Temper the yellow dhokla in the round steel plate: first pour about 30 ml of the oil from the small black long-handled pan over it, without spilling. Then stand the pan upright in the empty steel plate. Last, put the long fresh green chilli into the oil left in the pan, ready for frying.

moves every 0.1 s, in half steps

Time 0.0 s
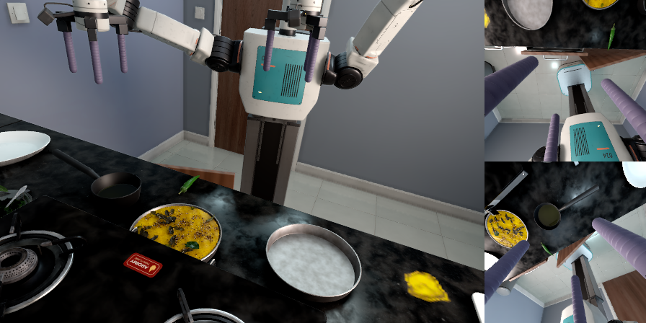C529 R418551435500600500401500514116e401520527 L534539438500600500401500514116e617475491

R503498503500500500460 L503498503500500500460
R501500502500500500460 L499504503500500500460
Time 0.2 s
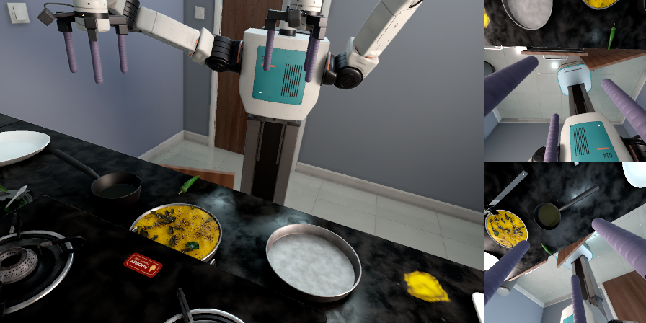C529 R418551435500600500401500514107e401520527 L534539438500600500401500514116e617475491

R499506503499500498460 L488514502500502500460
R494514502496498495468 L473532503500504500460
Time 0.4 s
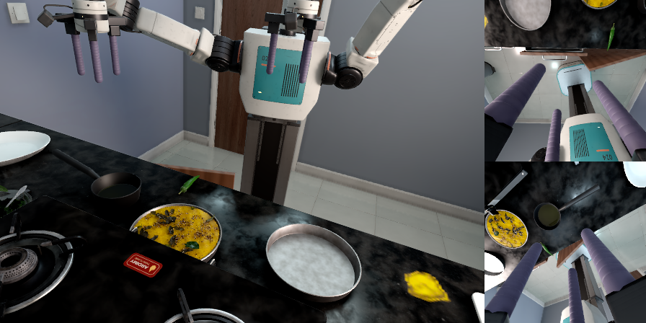C529 R417552435501600500401501514070e401520527 L532542438500600500401500515076e616475491

R490524501495496493500 L458548502500506500460
R485538501495494491500 L446564504500506500476e458520464
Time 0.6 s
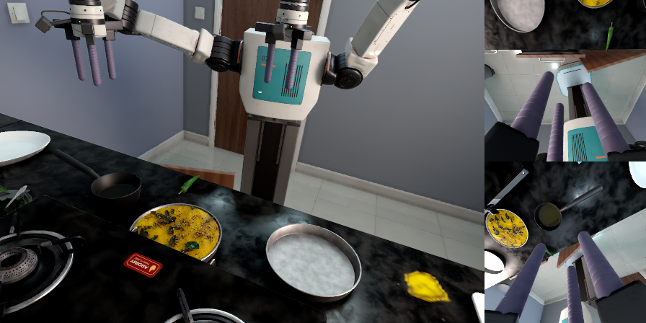C529 R416555435503600498401504513063e399523528 L528546438500600500401500517056e612476488

R481548500492494490500 L437574503498508501500e451524458
R478554499492494488500 L433578502499508503500e444528460
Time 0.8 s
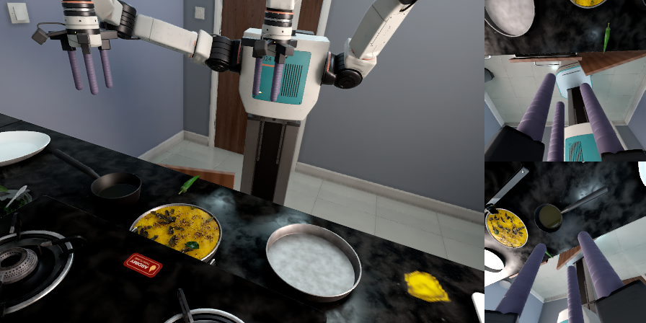C529 R413562435509599495401509510063e397527531 L519557438501600500402501521049e607478484

R477556500491494486500 L434578504499508503500e440530462
R477558502490492484500 L434578504500508500500e436534463
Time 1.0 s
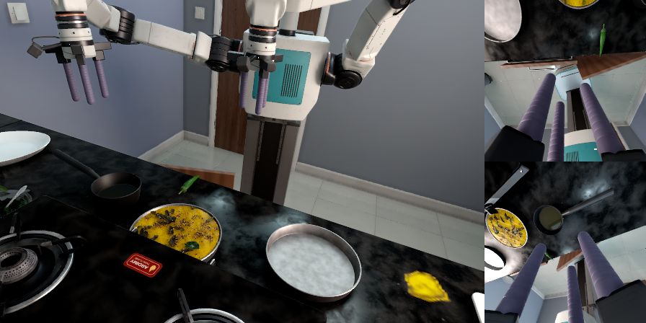C529 R410569435514599492401515507063e395532533 L511566438501600500403501524049e600482480

R475558502490492484500 L434578504501508502500e432536464
R475560500490492484500 L433578502499508503500e433542466
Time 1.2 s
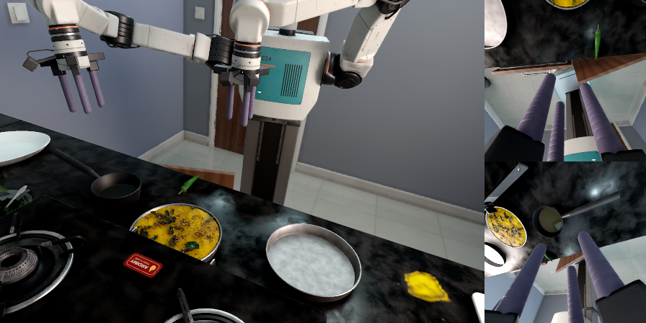C529 R407576435521597489402521503063e393537536 L503575438501600501404500527049e593485476

R475560500488492485500 L435578502499510503500e432546469
R475560500489492487500 L433578502499510503500e429550472
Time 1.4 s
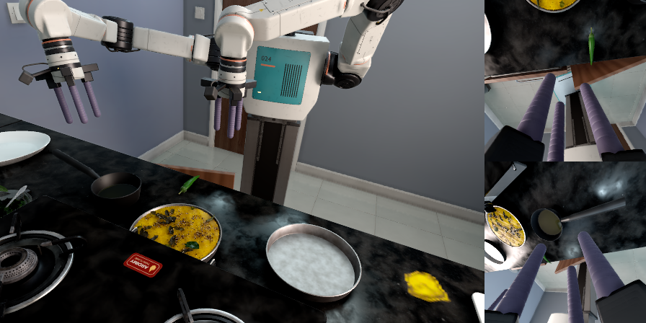C529 R404583434527595486404527499063e392540539 L495584438501600501405500531049e585490473

R475558502491494486500 L433578502498508501500e428554475
R477556502491494486500 L433578502498508501500e427558479
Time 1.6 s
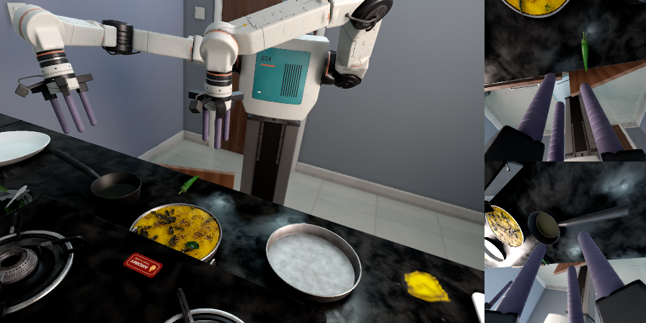C529 R401590434532593484405532495063e391543541 L488593439501600501406501534049e577496471

R479552501491494486500 L433578502499508503500e426562483
R482544502492494488500 L439574500499508503500e432562488
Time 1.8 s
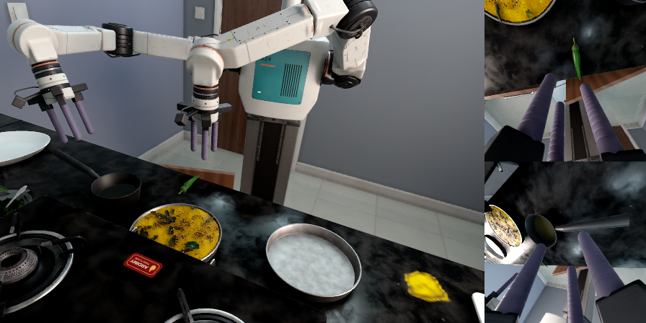C529 R398596434538591482407537492063e391546543 L480602439501600501407500537049e569502469

R485536501493494492500 L443566501499506503500e438562492
R490524501496496495500 L458548502499504503500e452550496
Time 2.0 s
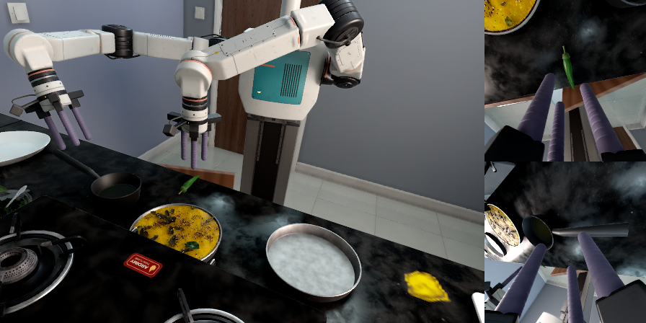C529 R396600434541589480409539489063e391547543 L474609439501600501408500539049e563508468

R494514502497498497500 L475530500498504501500e468536499
R501506502 L487514500
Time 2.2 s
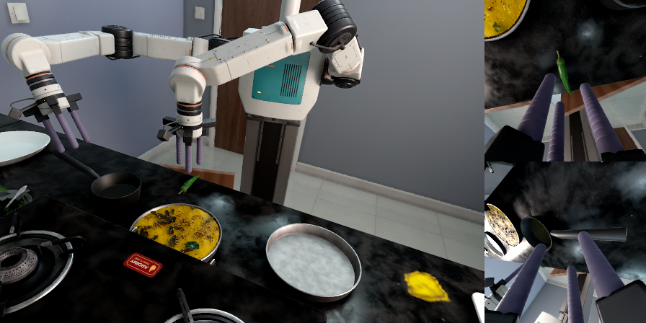C529 R396601434542589480409540488063e391547543 L471612439501600501408501540049e559512468

hold
hold
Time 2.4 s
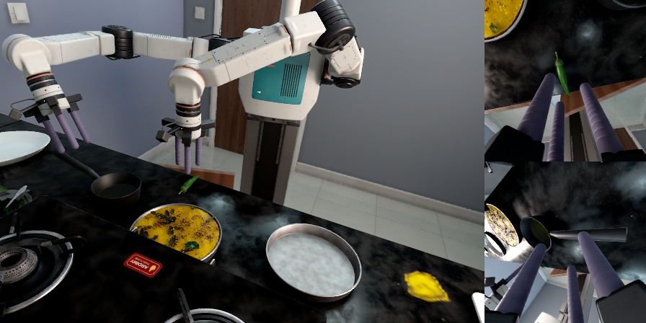C529 R396601434542589480409540488063e391548543 L471612439501600500408501540049e558513468

hold
hold
R503496503
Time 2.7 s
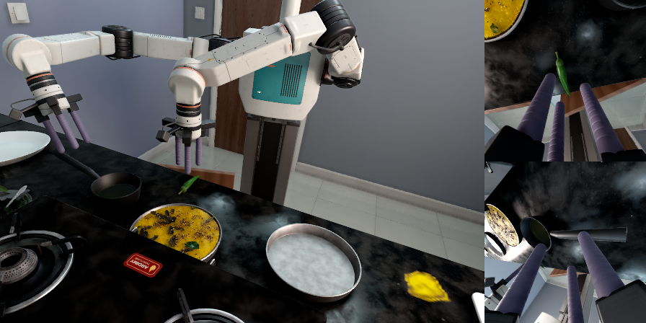C529 R396601434542589480409540488063e391548544 L471612439500600500408500540049e558513468

R503494503 L505496502
R503494503
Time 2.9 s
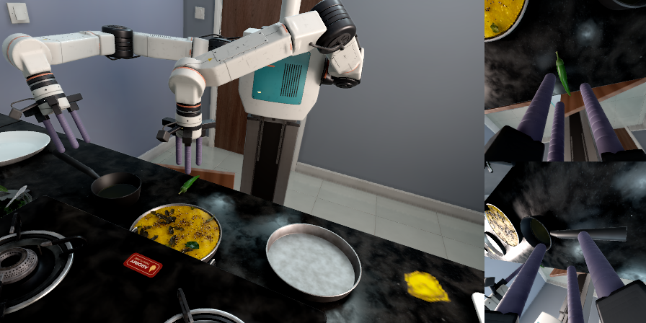C529 R396601434542589480409540488063e391548544 L471612439500600500408500540049e559512468

hold
hold
hold
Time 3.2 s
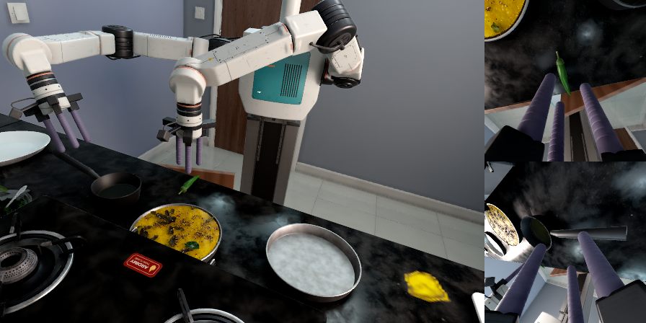C529 R396601434542589480409540488063e391548544 L471612439500600500408500540049e559512468

R504506501 L503504501
R509516501 L503512501
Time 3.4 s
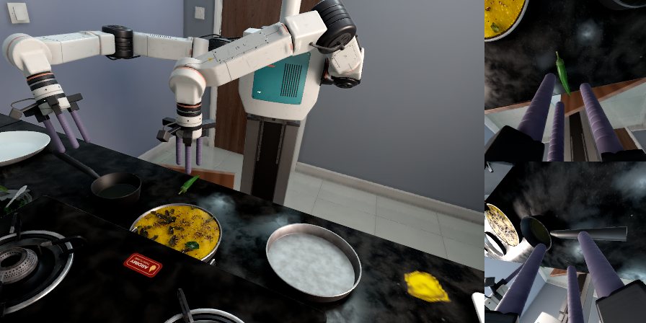C529 R396602434542589480409540488063e391548544 L471613439500600500408500540049e559513468

R510530499 L503522501
R512544498499502498500 L503532501
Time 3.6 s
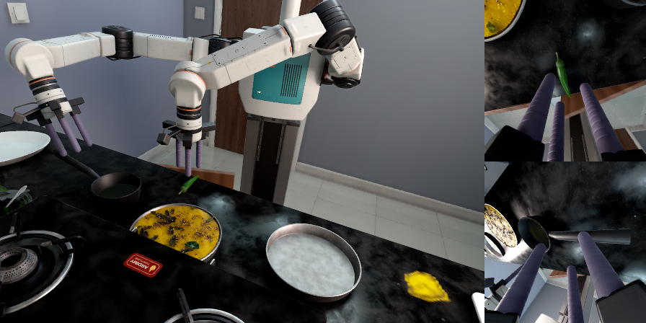C529 R397605434542589480409540488063e391548544 L471615439501600500408501540049e558514468

R515556495 L503540503
R515558495 L503542503
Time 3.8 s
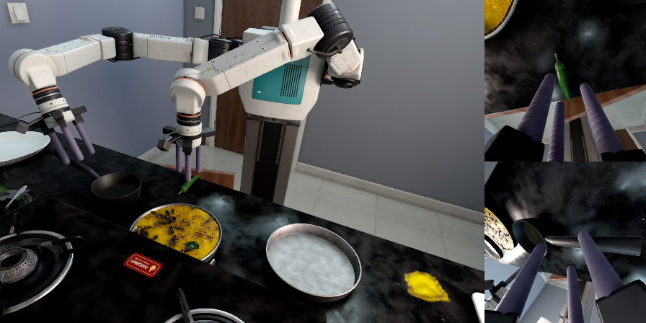C529 R398612433542588479409541489063e391550543 L471620439501600500408500540049e557516467

R514548497 L503536501
R510536499 L501526502e493528492
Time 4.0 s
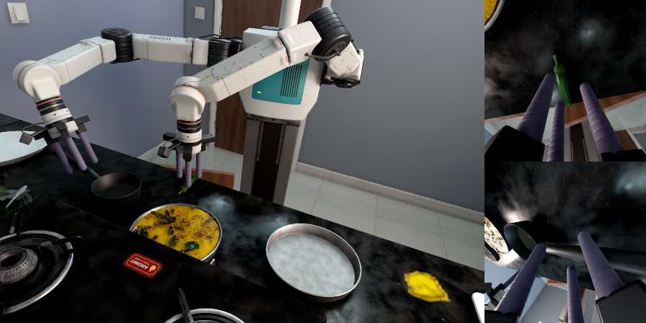C529 R399617433543588480410541489063e391551542 L471623439501600500408501540049e556518467

R508520499 L501516504
R506510500 L503508501
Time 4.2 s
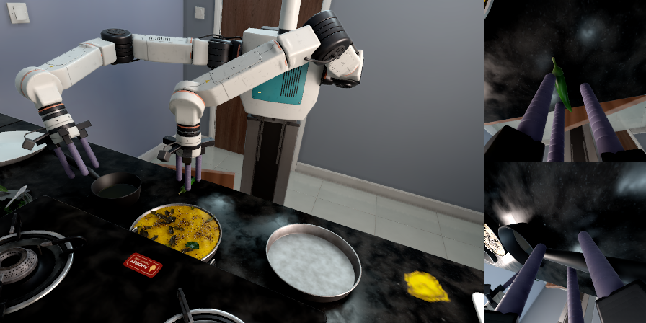C529 R400621432542588479409541489063e391551542 L471626439501600500408500540049e556520466

hold
R501498504
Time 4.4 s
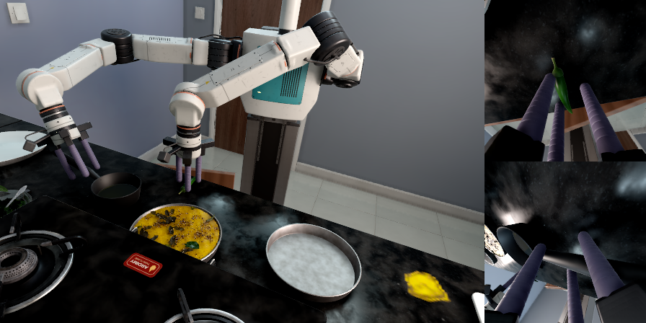C529 R401621432542588479409541489063e391551542 L471627439500600500408500540049e556520466

R501498504501500502460 L503498501501500502472
R503498501501500502460
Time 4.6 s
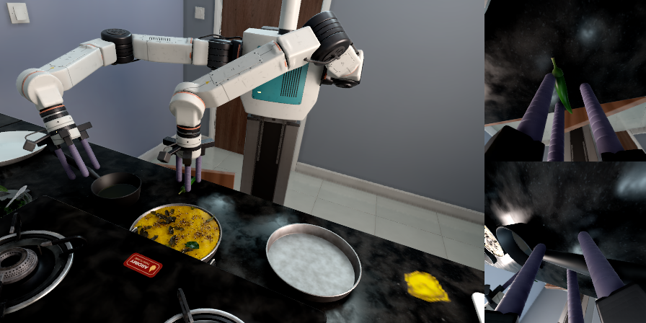C529 R400621432542588479409541489063e391551542 L471627439500600500408500540049e556520466

R504496501500500500460
R503496501 L503496503
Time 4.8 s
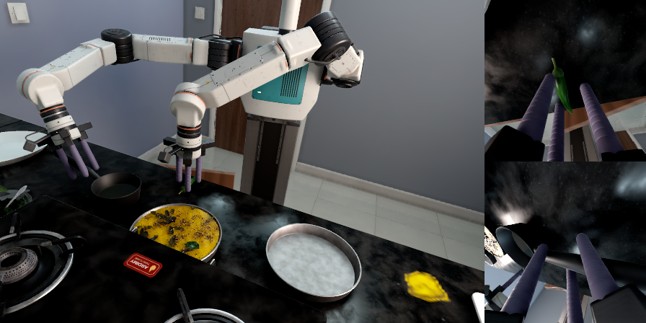C529 R401621432542588480409541489044e391551542 L471627439500600500408500540049e556520465

R501496502500500500460
R501496502500500500490
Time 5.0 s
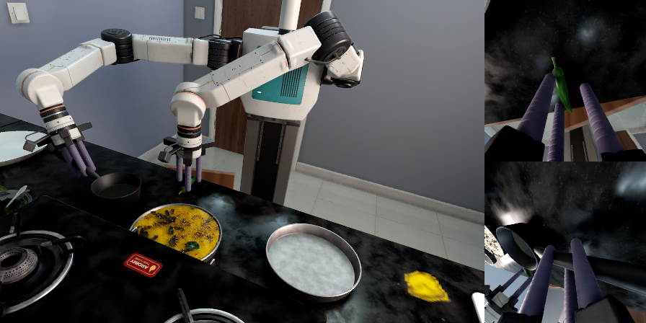C529 R401621432542588480409541489032e391551542 L471627439500600500408500540048e557520466

R501496502500500500490 L503498501
R503496501498500501490
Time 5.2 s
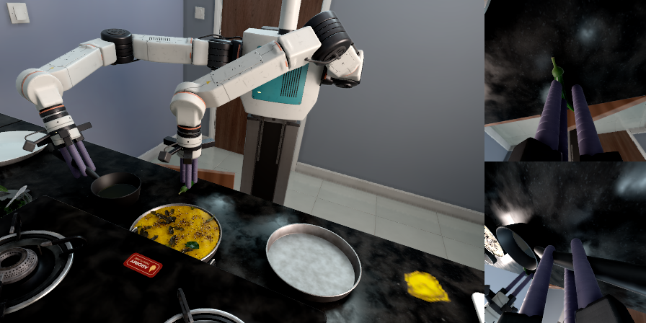C529 R400621432542588480409541489032e391551541 L471627439500600500408500540022e557520466

hold
hold
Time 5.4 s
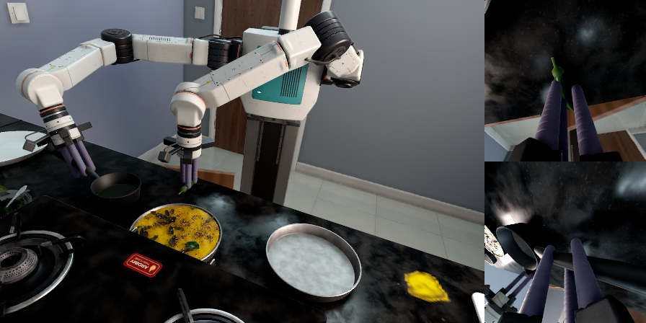C529 R400621432542588479409541489032e391551542 L471627439500600500408500540021e557520466

R503496501500500500500
R503490501 L503490501
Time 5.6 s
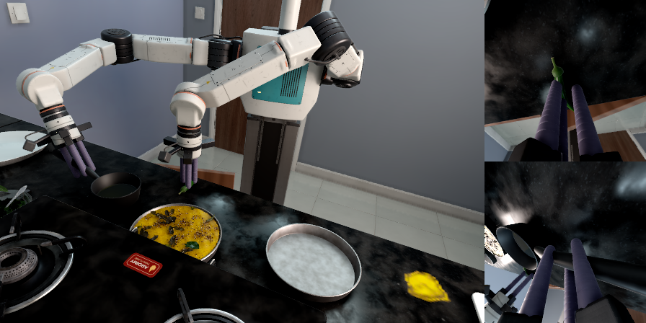C529 R400621432542588479409541489032e391551542 L471627439500600500408500540021e557520466

R503480503 L503480501
R503462503 L503466503
